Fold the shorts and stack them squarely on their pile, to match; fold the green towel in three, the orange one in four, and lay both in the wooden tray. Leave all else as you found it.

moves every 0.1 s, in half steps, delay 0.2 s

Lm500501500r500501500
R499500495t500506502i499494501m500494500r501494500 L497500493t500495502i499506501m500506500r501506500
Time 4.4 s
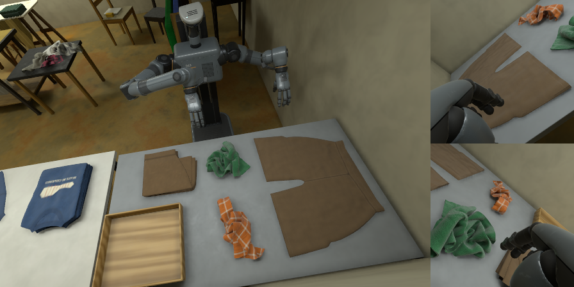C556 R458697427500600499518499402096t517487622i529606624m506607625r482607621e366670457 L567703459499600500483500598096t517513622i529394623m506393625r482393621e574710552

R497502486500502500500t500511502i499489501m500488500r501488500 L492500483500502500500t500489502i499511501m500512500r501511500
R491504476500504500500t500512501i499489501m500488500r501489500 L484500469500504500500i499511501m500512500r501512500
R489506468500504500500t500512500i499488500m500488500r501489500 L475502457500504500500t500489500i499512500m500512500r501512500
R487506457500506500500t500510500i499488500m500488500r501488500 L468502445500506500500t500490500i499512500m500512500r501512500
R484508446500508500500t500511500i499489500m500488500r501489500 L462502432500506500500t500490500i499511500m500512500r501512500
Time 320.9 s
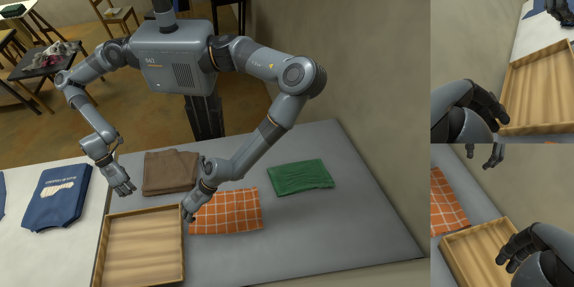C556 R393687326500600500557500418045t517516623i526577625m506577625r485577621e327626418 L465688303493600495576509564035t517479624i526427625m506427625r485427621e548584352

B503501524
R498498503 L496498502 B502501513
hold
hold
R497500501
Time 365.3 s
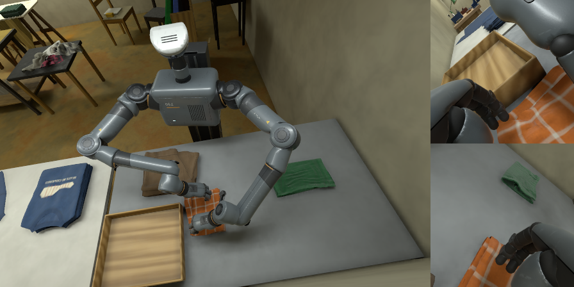C556 R458732331495600500599505511046t517516623i526578625m506578625r485577621e357658357 L463734299495600499599505511046t516484624i526422625m506422625r485422621e549649352

R539500505 L538500500501498498500
R538500507498500499500 L535500500
R538502507 L534502502
R534506506499498497500 L533506504
R527510505 L529510502
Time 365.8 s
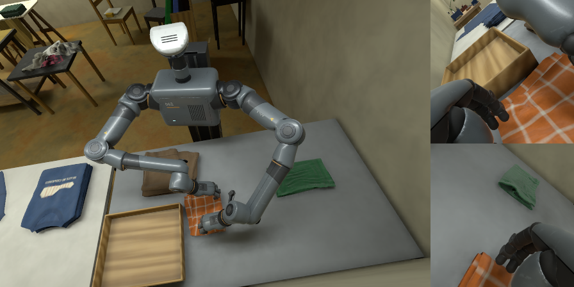C556 R470732333496600500599504512046t517516623i526578625m506578624r485577621e365660353 L474734299496600500599504512045t517484624i526422625m506422625r485422621e554648356

R523514505 L522514502501500498500
R517512503 L516512500
R511510502 L512510500
hold
R502502501
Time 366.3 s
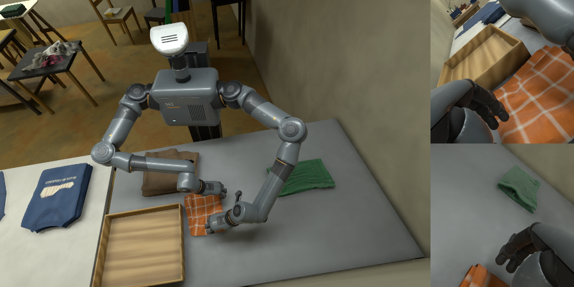C556 R477735334497600500599503513046t517516623i526578625m506578624r485577621e371663351 L481737299497600500599503512045t517484624i526422625m506422625r485422621e556649358

hold
L499500502
hold
R500502500 L503502502
R502504501 L506504501
R506506501 L506508501
R506510501 L507510504498500499500
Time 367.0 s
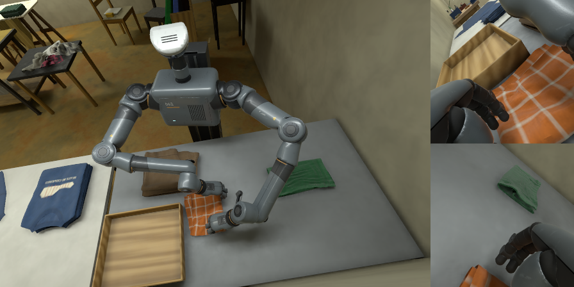C556 R477736334497600500599503513046t517516623i526578625m506578624r485577621e372664351 L481737299497600500599503512045t517484624i526422625m506422625r485422621e557650359

R506514501 L507514504
R506516501498502499500 L507516504
R504516500 L505518503499498502500
R502518501e505504499 L503518502
R500516500 L502516501500500500500
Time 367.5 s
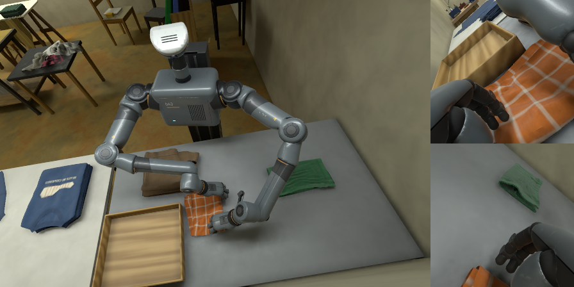C556 R479738334497600500599503513046t517516623i526578625m506578624r485577621e373666351 L483740300497600499599503512045t517484624i526422625m506422625r485422621e558651359

R500514500 L499514502
R500510500 L499510502
R502508501 L500506500
hold
hold
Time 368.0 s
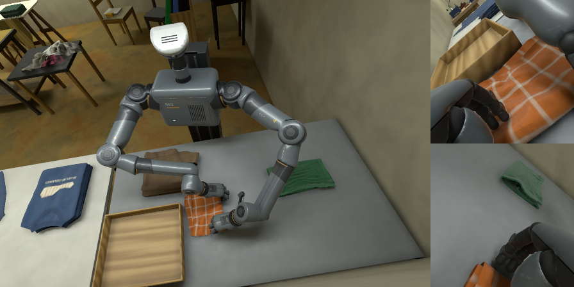C556 R479743334497600499599503512046t517516623i526578625m506578624r485577621e374668351 L483745300497600499599503512045t517484624i526422625m506422625r485422621e557654359

L500500500
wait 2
R498502499 L500502500
R500506500 L500506500
R499508502 L500506500
R499506502 L500506500
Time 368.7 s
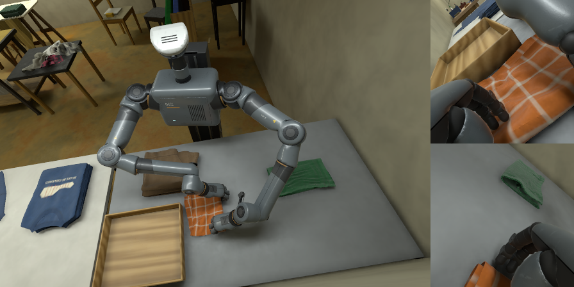C556 R479744334497600499599503512046t517516623i526578625m506578624r485577621e375668351 L484745300497600499599503513045t517484624i526422625m506422625r485422621e557654359

R498506499 L499506502
R500506500 L499506502
R500508500 L499506502
L500506500
R497508501 L500506500
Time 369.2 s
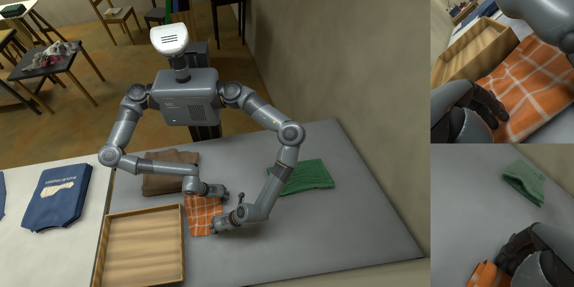C556 R479745334497600499599503512045t517516623i526578625m506578624r485577621e375669351 L484747300497600499599503513045t517484624i526422625m506422625r485422621e557655359

L500508500
R497506501
Rt500501501 Lm500499500
Ri500499500 Lt500500499i500500499
hold
Lm500499500
Rt501500500 Lt500499500
Rt501504500i500497500m500497500r500497500 Lt500497500i500501500m500502500r500503500
R497508498502500501500t501506500i500495500m500495500r500495500 L500506500t500495501i500504501m500504501r500505500
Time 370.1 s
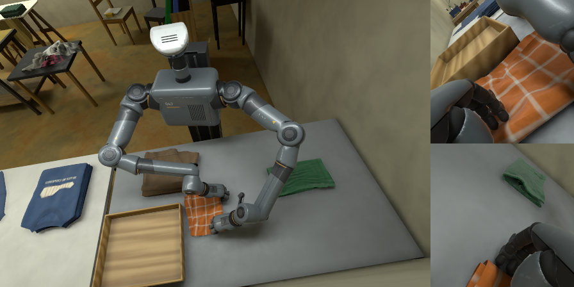C556 R479745335497600499599503512045t516516624i526577625m506578624r485577621e375669351 L483747300496600499599504513045t517485623i526423624m506423624r485422621e557656359

R494508499 L496506500r500505500
R494506499502500501500t500505499i500495500m500495500r500495500 L496506500t500495500i500504500m500505500r500505500
R496506500t500506499i500495500m500495500r500495500 L498506499t500495500i500505500m500505500r500506500
R496506500500500500500i500495500m500495500r500495500 L497506498500500500500t500495500i500505500m500505500r500505500
R494506499499500502500i500495500m500495500r500495500 L496506500t500495500m500505500r500506500
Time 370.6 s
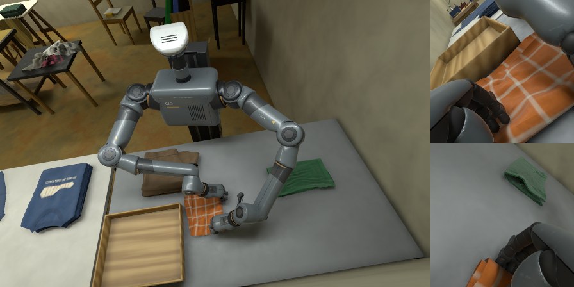C556 R478745334495600499599505512034t516521624i526571625m506572624r485571621e375668351 L482747300496600499599504512036t517480624i526427624m506428625r485429621e556656359

R494506499t500504500i500495500m500495500r500495500 L497506501500500500500t500495500i500505500m500505500r500506500
R494506499501500503500t500504500i500495500m500495500r500495500 L497508498501500503500t500494500i500505500m500505500r501506500
R491506499t500504500i500495500m500495500r500495500 L497508498t500494500i500505500m500505500r501506500
R492506498501500503500t500504500i500495500m500495500r500495500 L497508498t500493500i500505500m500505500r501506500
R492508498500500504500t501505500i499494500m500495500r500495500 L494508499499500502500t501492499i499505500m500506500r501506500
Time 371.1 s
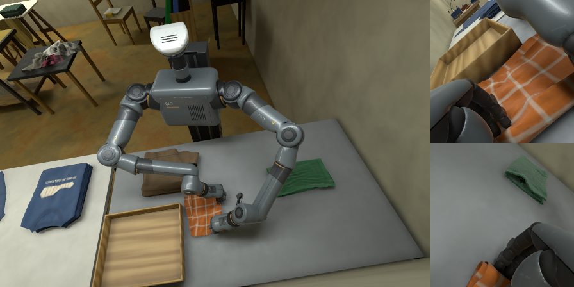C556 R477745334494600499599506512023t516525623i525564625m506564625r486564621e375668351 L481747300495600499599505513024t516475624i525434625m506435625r486438621e556657358

R492508498500500504500t501505500i499494500m500494500r500495500 L494506499t501491499i499506500m500506500r501506500
R489508498500500504500t501506500i499493500m500494500r500494500 L496506500500500504500t501491499i499506500m500506500r501506500
R489508498500500504500t500506500i499493499m500494499r501494500 L495506497500500504500t500497499i499507499m500506499r501506499
R491506499t500507500i499492499m500493499r501494500 L497508498500500504500i499507499m500507499r501506499
R494506499501500503500t501503499i499492499m500493499r501494499 L494508499500500504500i499506499m500507499
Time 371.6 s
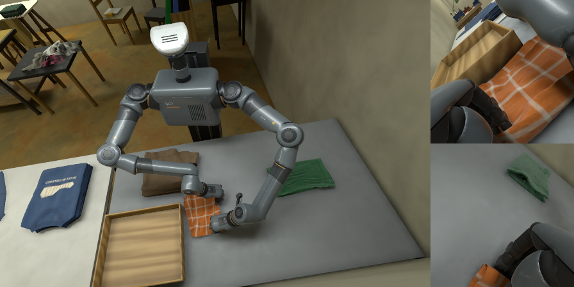C556 R476745334492600498599509512013t516529624i524558626m506557625r487556621e374667351 L480747300493600499599508513012t517470624i525441625m506442625r487448622e556657359

Ri499493499m500494500r501494499 Li500505500m500506499
R498506499t501504499 L498506499i500505500m500506499
R498506499t502518496i499492497m500498498 Li500505499m500506499
Rt504531489i499486493m500495495 Lt501488498m500503498
R497506501t506539482i498479490m500491494 L501508498t502474492i499511495m500507496
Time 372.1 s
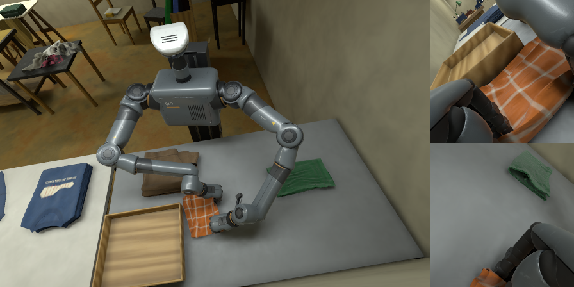C556 R475745334490600498599510512004t516530624i524550625m506550625r487549621e374667351 L479747300491600498599510513008t517473624i524448625m506448625r487453621e556659359

Lt504463485i499517492m500510494
Lt504463483i498519490m500511494
Rt506537482i498479489m500488494 Lm500512494
L502508497500500500500i498521490
Lt503465483i498522489m500513493
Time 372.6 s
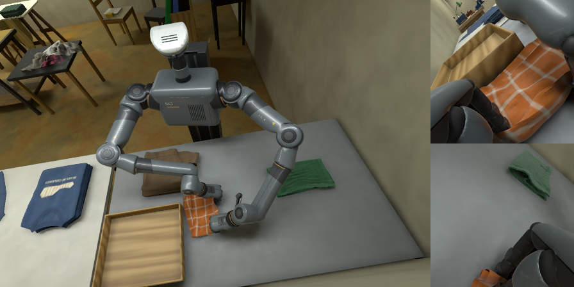C556 R475745334490599498599510512000t515534623i524550625m506552625r487549621e374667351 L478747300490599498599510512000t518465623i524450625m506450625r487453620e556659359

Ri498478489 L504508498
L504508498i498523489m500513493
R498504499 L504506498
R498498499 L502500497500500500500t504465483
R498492499502500501500 L502494497t504463482i498523488
R497486501501500503500 L499488497499500502500
R497478501501498503500 L498480499500500504500
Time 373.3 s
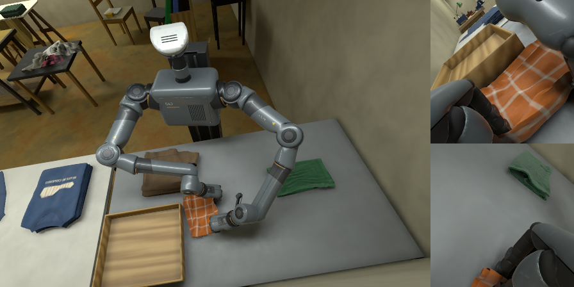C556 R475745334490599498599510512000t515535623i524550625m506552625r487549621e374667351 L478746300490599499599510512000t518465623i524450625m506451625r487453620e557659359

R497474501501498503500 L496474500
R496472500500500504500 L496472500499500502500
R494472499 L494472499498500503500
R494472499501500503500 L494474499500500504500
R494474499500500504500 L494474499
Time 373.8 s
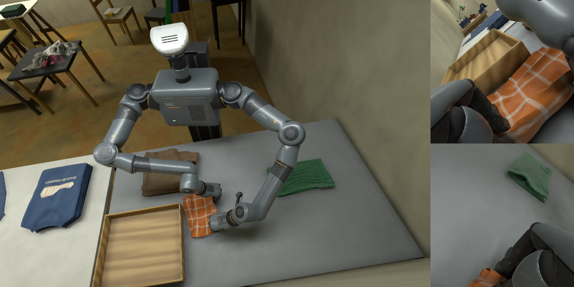C556 R474739334487599499598513513000t515535623i524550625m506552625r487549621e374663350 L478741300488599498598512512000t518464623i524450625m506451625r487453620e558656360

R494474499 L492474498501500503500
R491474499501500503500 L491474499500500504500
R492478498501500503500 L491478499
R494482499 L494482499499500502500
R496486500499500502500 L497486498
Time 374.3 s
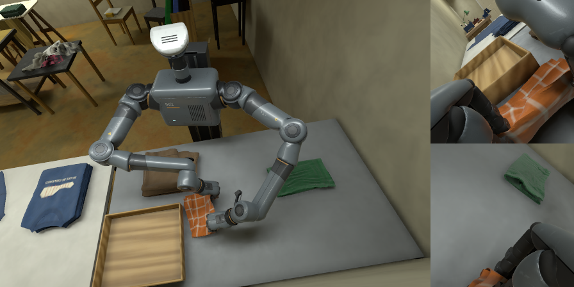C556 R472732333484599499598516513000t515535623i524550625m506552625r487549621e372659350 L476734299484599498598516513000t518464623i524450625m506451625r487453620e559653361

R497490501 L497490498
L497494501
hold
R500500500
hold
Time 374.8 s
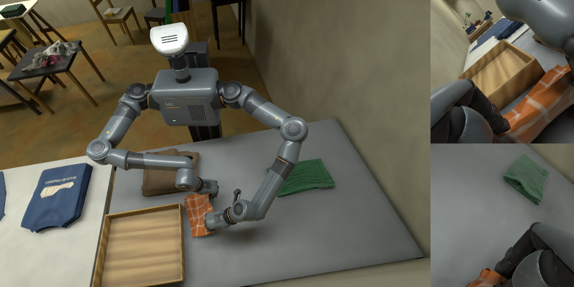C556 R470729333483599498598517513000t515535623i524550625m506552625r487549621e371657350 L474730299483599498598517513000t518464623i524450625m506451625r487453620e559652361

R498498499
R496492500499500502500 L497494501501500503500
R493486500 L494486499500500504500
R489478498500500504500 L489478498500500504500
R488472497499500506500 L485472498500500504500
R483462497499500506500e496468500 L483464497499500506500
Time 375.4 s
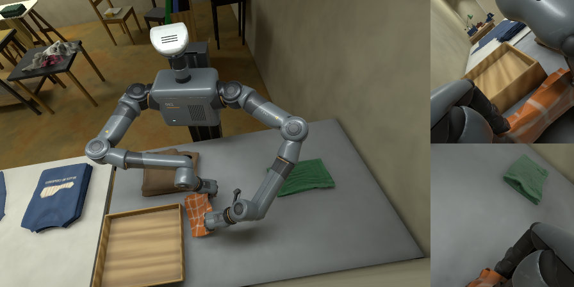C556 R469727333482598498598518512000t515535623i524550625m506552625r487549621e370656350 L473728299481598498597519513000t518464623i524450625m506451625r487453620e559652361

R479456496500500507500 L482456496499500509500
R480452497499500509500 L480452497499498509500
R482452496499500509500 L480452497498498508500
R483452497499500509500 L483454497498498508500
R483452497499500509500 L483452497499498509500
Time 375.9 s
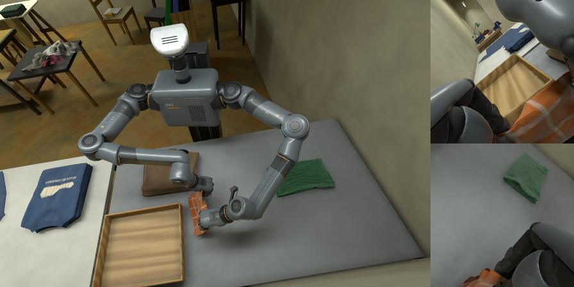C556 R464716332475597497596525512000t515535623i524550625m506552625r487549621e368648350 L468717298475597497596525513000t518464623i524450625m506451625r487453620e560650361

R484452495499500509500 L484452495499498509500
R485450493499500509500 L484452495499498509500
R487450494499500509500e501466503 L486450496499498509500
R486450496499500509500e502464504 L488450497499498509500
R486452496499500509500 L486452496498498508500
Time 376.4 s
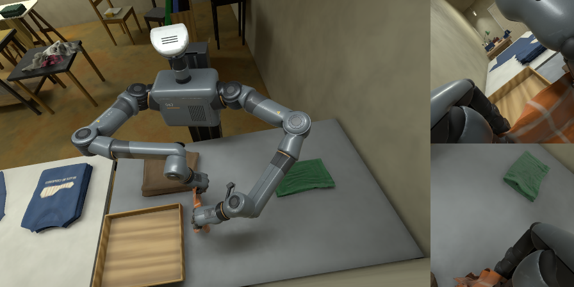C556 R460702331468595496594533512000t515535623i524550625m506552625r487549621e367640351 L464704297467594495593533515000t518464623i524450625m506451625r487453620e560647362

R487452494499500509500 L486452496498496508500
R487450494499500506500 L487450494498496508500
R486452496499500506500 L486452496499496506500
R488458497 L488458497499496506500
R490464496500500504500 L492466498
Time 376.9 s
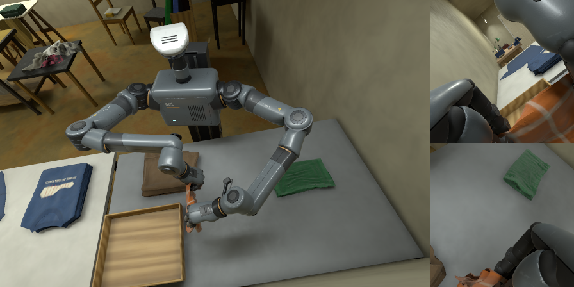C556 R456689329461592495591539512000t515535623i524550625m506552625r487549621e368632352 L460690295461592492590540517000t518464623i524450625m506451625r487453620e561644363

R492474498 L494474499500498504500
R495482497501500503500 L497480498
R498490499501500503500
hold
L499500502
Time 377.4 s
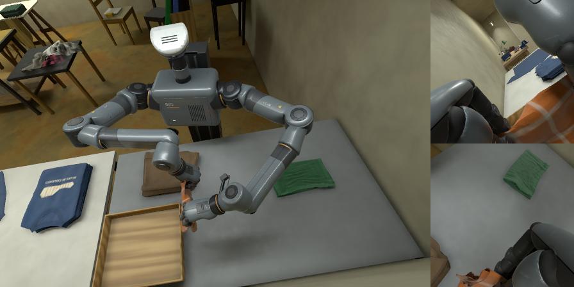C556 R453681328458591495590542511000t515535623i524550625m506552625r487549621e367629354 L458683294458590491588543519000t518464623i524450625m506451625r487453620e561641363

hold
hold
hold
hold
L500500500
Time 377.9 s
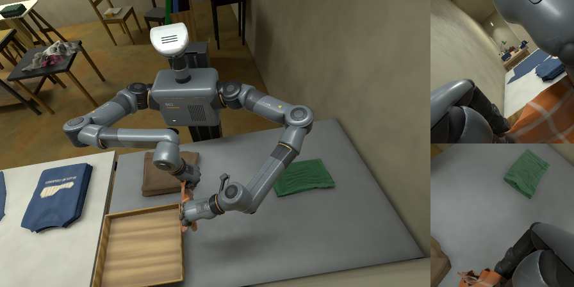C556 R453681329458590495590543512000t515535623i524550625m506552625r487549621e368628353 L458683295458590491588543519000t518464623i524450625m506451625r487453620e561641363

hold
hold
hold
B500500498
B500500488
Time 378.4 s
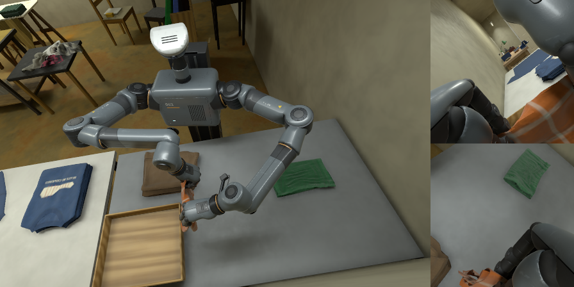C556 R453681329458590495590543512000t515535623i524550625m506552625r487549621e368628353 L458683295458590491588543519000t518464623i524450625m506451625r487453620e561641363

B500500472
L496500500 B500500454
R493500500 B500500441
L493500500 B500500434
B500500431
